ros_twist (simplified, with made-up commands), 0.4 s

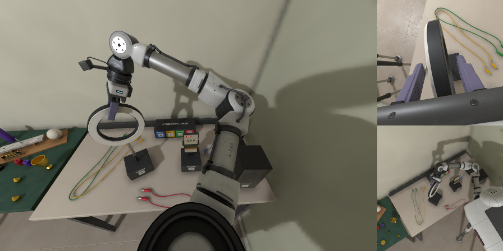R 598 298 404, -28 44 -85, 86 52 -1, 50. Base. Camera 251 4 683, 72 3 -70, 4 -100 0

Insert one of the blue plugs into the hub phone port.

twist: {linear: {x: 0.043, y: -0.064, z: 0.085}, angular: {x: -0.03, y: 0.00, z: 0.03}}
gripper: {position: 0.050}
cmd_vel: {linear: {x: 0.000, y: 0.000}, angular: {z: 0.000}}
